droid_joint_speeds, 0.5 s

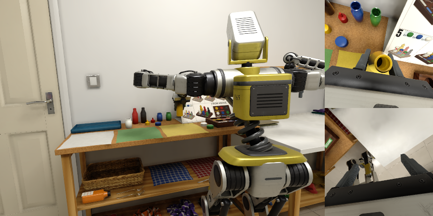R joints 98 94 -69 132 -71 111 -124, 260 -360 192, 0 0 -100, -26 -97 0, 110. L joints 102 58 -104 123 -121 77 -98, 480 241 114, 56 12 -82, 20 -98 0, 44. Torso joints 349. Base. Camera -730 395 301, 99 -3 -15, -4 -100 -4

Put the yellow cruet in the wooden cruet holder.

[0.00, 0.00, 0.00, 0.00, 0.00, 0.00, 0.00, 0.00, -0.04, -0.53, 0.11, 0.06, 0.04, 0.29, 0.52, 0.66, 0.002, 0.000, 0.000, 0.000]
